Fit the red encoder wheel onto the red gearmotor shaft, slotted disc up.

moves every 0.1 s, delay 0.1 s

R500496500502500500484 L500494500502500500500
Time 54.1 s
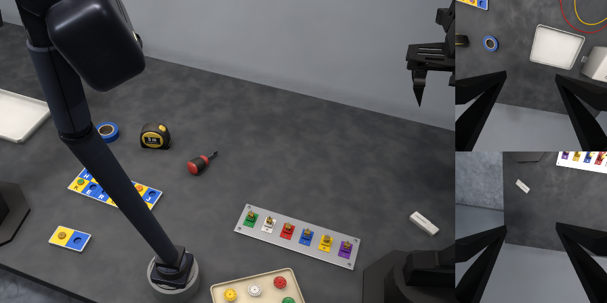C546 R597649425500600498402500520066 L379651494499600498402500521066

R495498497501500500500
R488502492500500500500
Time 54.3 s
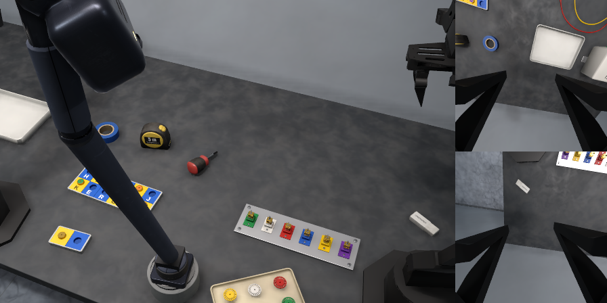C546 R597649425500600498402500521052 L379651494499600498402500521066

R473510481498499501500
R457519469495498501500
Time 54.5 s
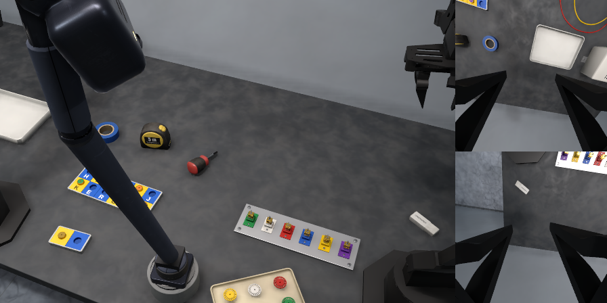C546 R594651423500600496402500521050 L379651494499600498402500521066

R446526460493497502500
R441531456492497502500
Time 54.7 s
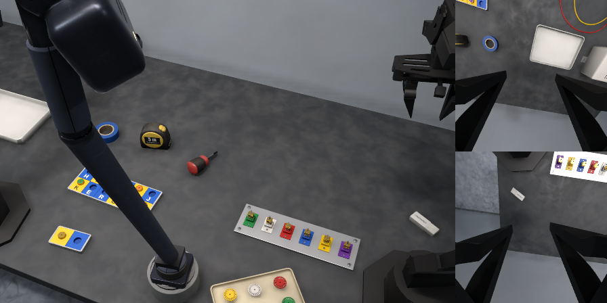C546 R586655417499600492402501521050 L379651494499600498402500521066

R440535455492497503500
R440537455492497503500
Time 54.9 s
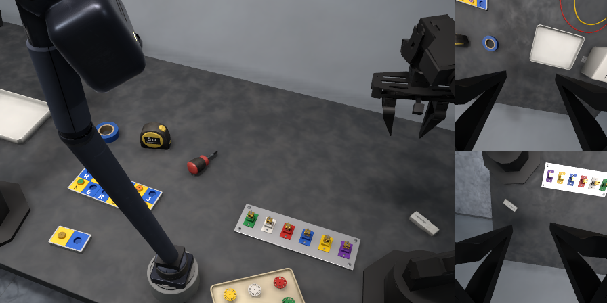C546 R577661410498599487402501520050 L379651494499600498402500521066

R440538455492497503500
R441539456492497503500
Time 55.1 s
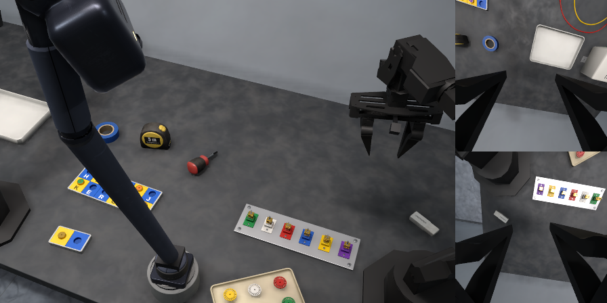C546 R567667403497598482402501519050 L379651494499600498402500521066

R442541457491497503500
R443543458491497503500
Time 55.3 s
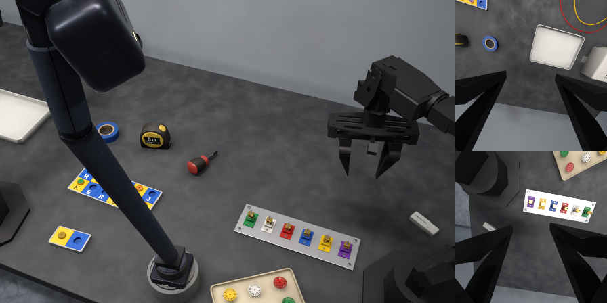C546 R558673396496597477402500518050 L379651494499600498402500521066

R444546459490498502500
R446549459490498502500
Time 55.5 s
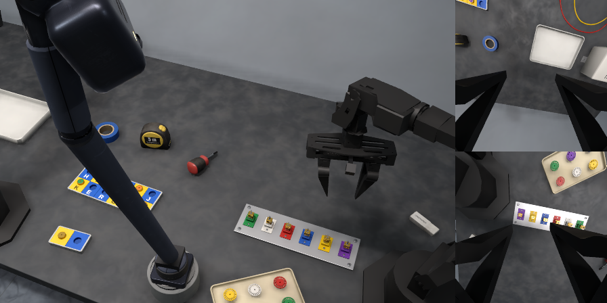C546 R549681390496596472401500516050 L379651494499600498402500521066

R448553460490498502500
R451556462490498503500
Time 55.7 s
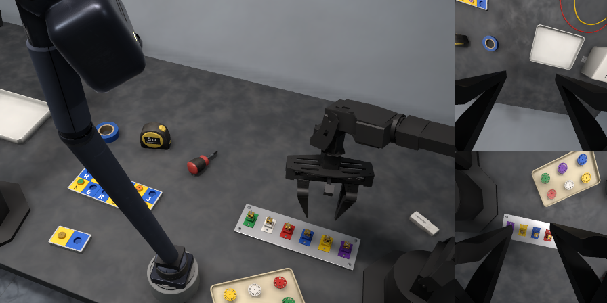C546 R541689384495594467401500515050 L379651494499600498402500521066

R457554466491499503500
R464550472492500502500
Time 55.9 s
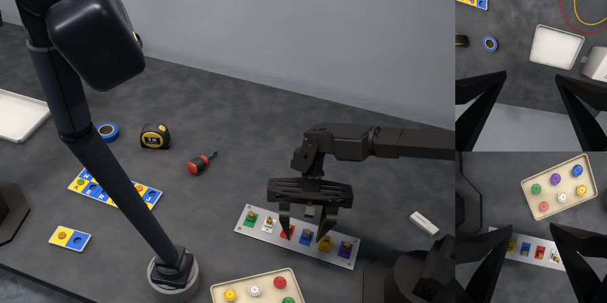C546 R533698378495592462401500514050 L379651494499600498402500521066

R474539480494500501500
R483527486496499501500
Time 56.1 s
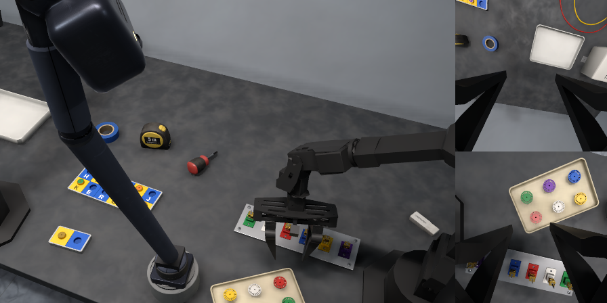C546 R529706374494591458401500514050 L379651494499600498402500521066

R490515492
hold
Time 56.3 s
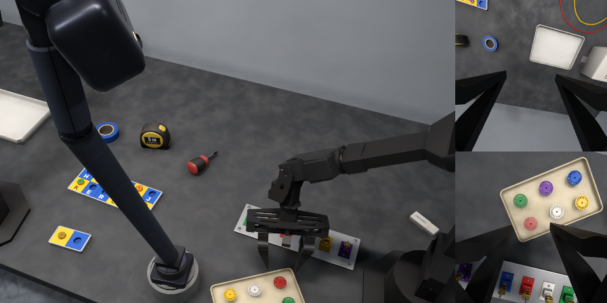C546 R527709373494590457401500514050 L379651494499600498402500521066

hold
hold
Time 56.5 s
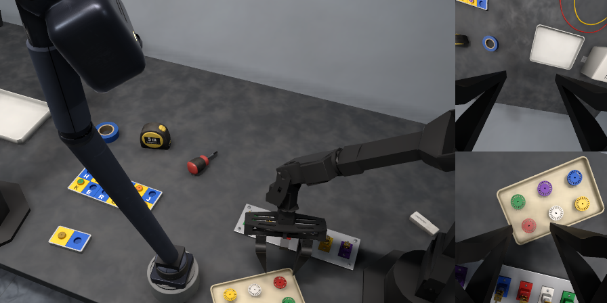C546 R526710373494590457401500514050 L379651494499600498402500521066

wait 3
R500505496499499501486
R500511495
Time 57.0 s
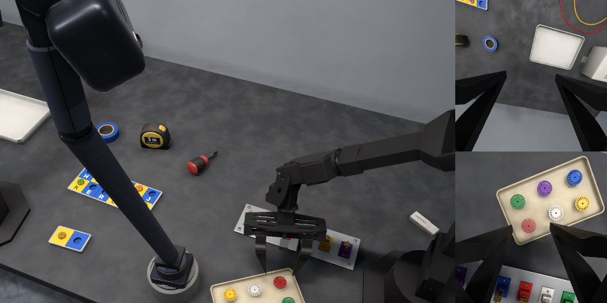C546 R526710373494590457401500514050 L379651494499600498402500521066

R501517495
R501519496
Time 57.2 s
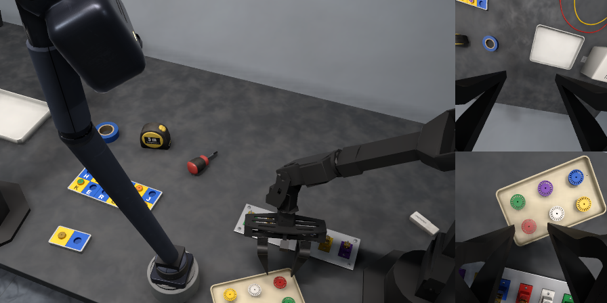C546 R527712372494590456401500514037 L379651494499600498402500521066

R501517497
R500514497
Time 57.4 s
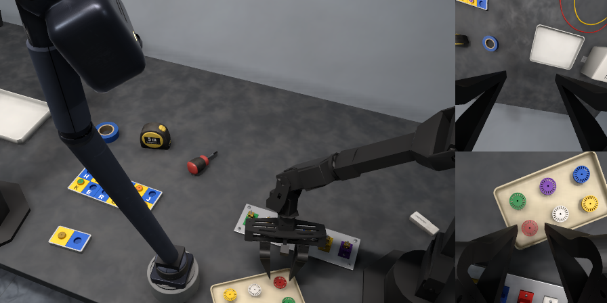C546 R527715372494590456401500514036 L379651494499600498402500521066

R499509497
R499505498
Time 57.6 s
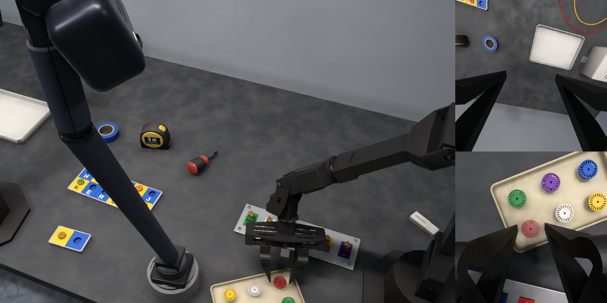C546 R527717372494590456401500514036 L379651494499600498402500521066

R499502498
hold
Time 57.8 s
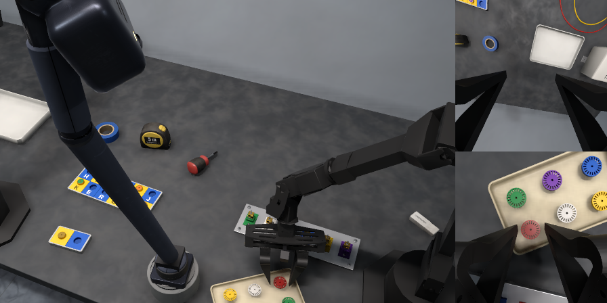C546 R527718372494590456401500514036 L379651494499600498402500521066

R499500498
hold
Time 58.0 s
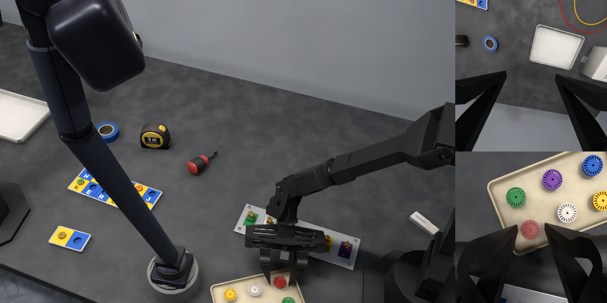C546 R527718372494590456401500514036 L379651494499600498402500521066

hold
R500500500
R501500502
hold
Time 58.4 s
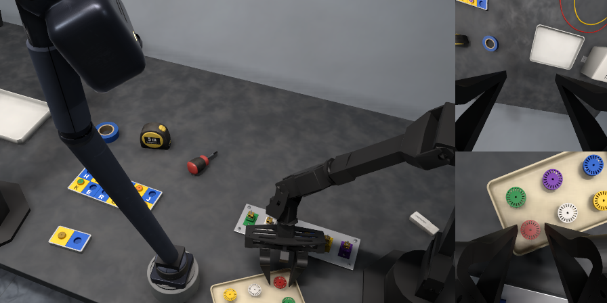C546 R527719372494589456401500514036 L379651494499600498402500521066

hold
hold
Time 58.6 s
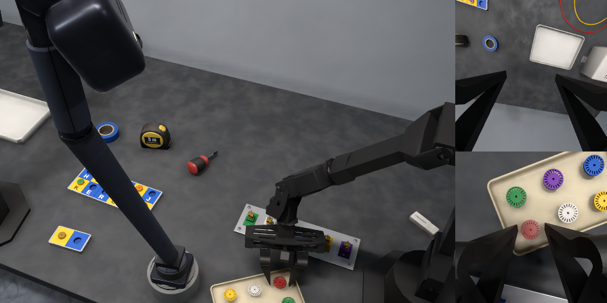C546 R527719372494589456401500513036 L379651494499600498402500521066

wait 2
R502499502
R502499503
hold
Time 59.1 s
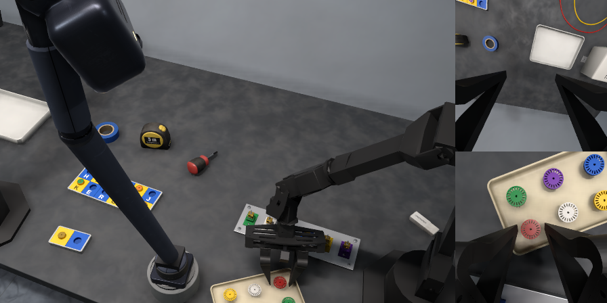C546 R527719372494589456401500513036 L379651494499600498402500521066

R501499503
hold
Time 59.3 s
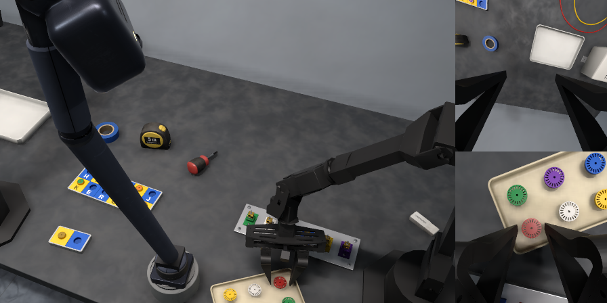C546 R527719373494589456401500514036 L379651494499600498402500521066

hold
hold
R497497502
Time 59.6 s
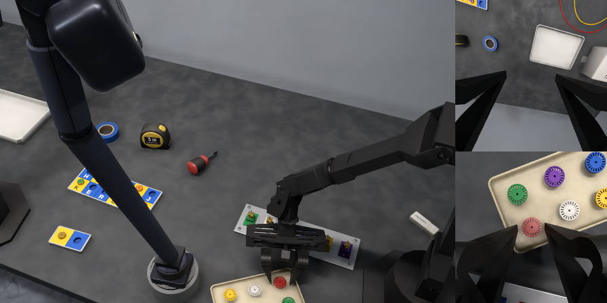C546 R527719373494589456401500513036 L379651494499600498402500521066

R495496503
R494495504
R493495504
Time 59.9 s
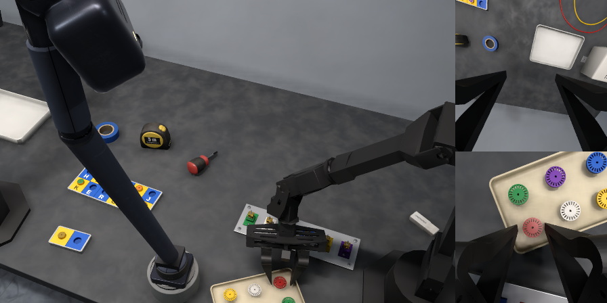C546 R528719372495589455401501513036 L379651494499600498402500521066

hold
hold
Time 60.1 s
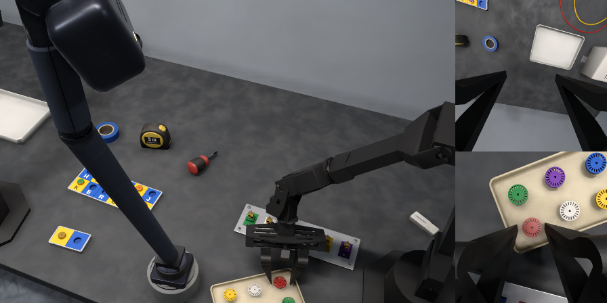C546 R527718373495589455401501513036 L379651494499600498402500521066

hold
R493496502
R492495501
R492495500
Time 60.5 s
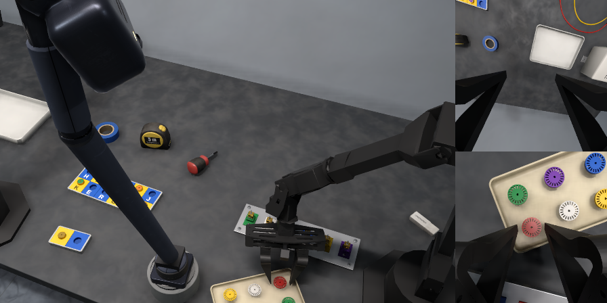C546 R527718373495589455401501513036 L379651494499600498402500521066

hold
R493496500
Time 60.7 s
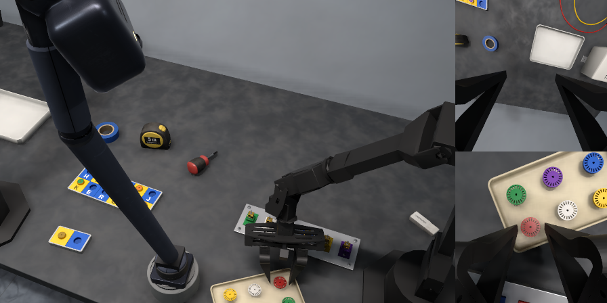C546 R527718373495589455401501514036 L379651494499600498402500521066

hold
hold
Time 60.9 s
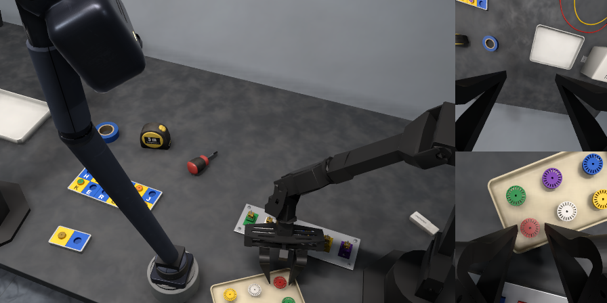C546 R527718373495589455401501513036 L379651494499600498402500521066

R496496499
R498496497
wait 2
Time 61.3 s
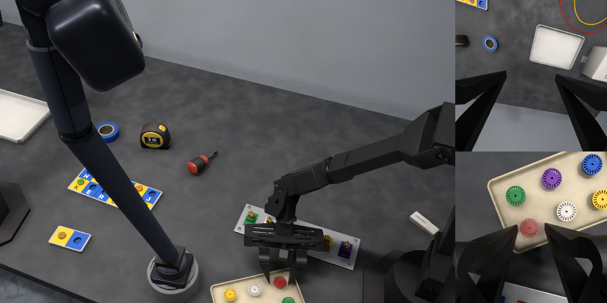C546 R527718372495589455401501513036 L379651494499600498402500521066

hold
hold
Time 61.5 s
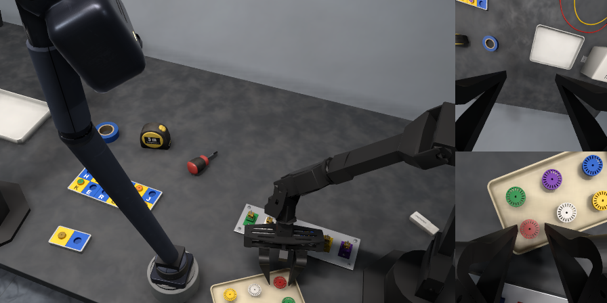C546 R527718372495589455401501513036 L379651494499600498402500521066

hold
R498496499501500502464
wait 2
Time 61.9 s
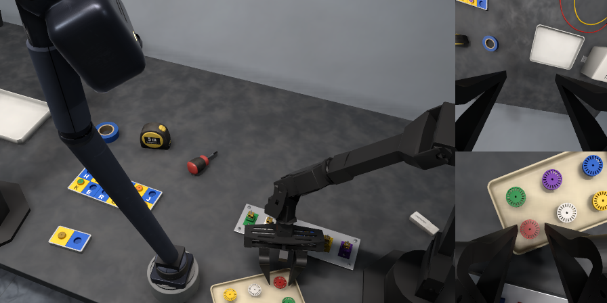C546 R527718372495589455401501513030 L379651494499600498402500521066

hold
hold
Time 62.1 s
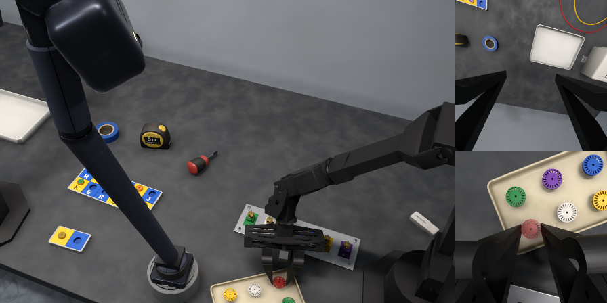C546 R527718372495589455401501513025 L379651494499600498402500521066

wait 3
R499491499
R499483500
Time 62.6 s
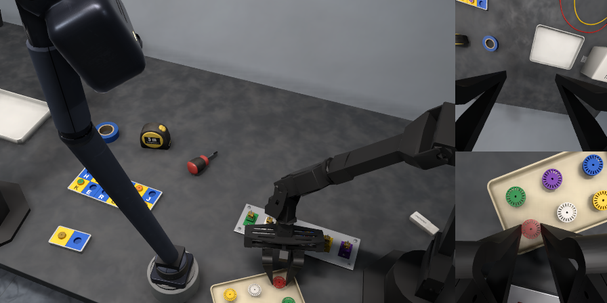C546 R527718372495589456401501513025 L379651494499600498402500521066

R503470506
R508457518
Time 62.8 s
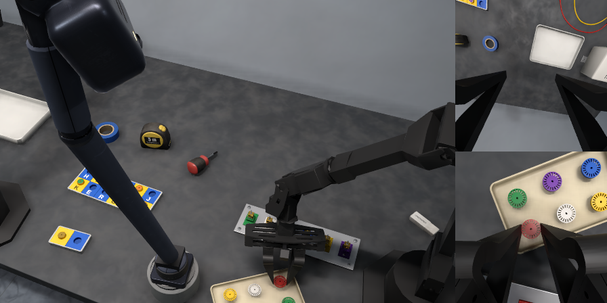C546 R528715372496589455401501513025 L379651494499600498402500521066

R514451535
R521456551
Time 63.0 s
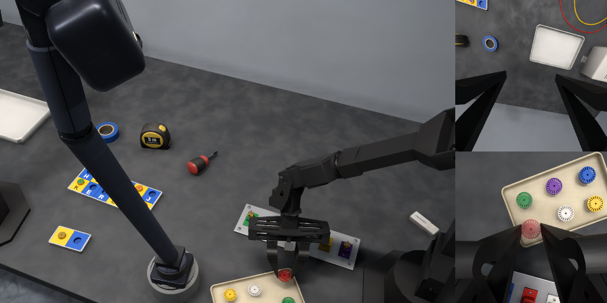C546 R530709375496589455401502512025 L379651494499600498402500521066

R527467560
R530481565503501503500
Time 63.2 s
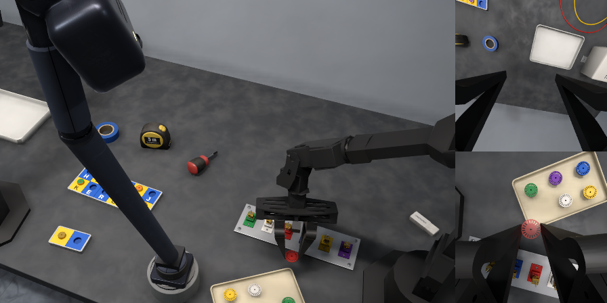C546 R534704384495589454401501513025 L379651494499600498402500521066

R528492563
R524501556
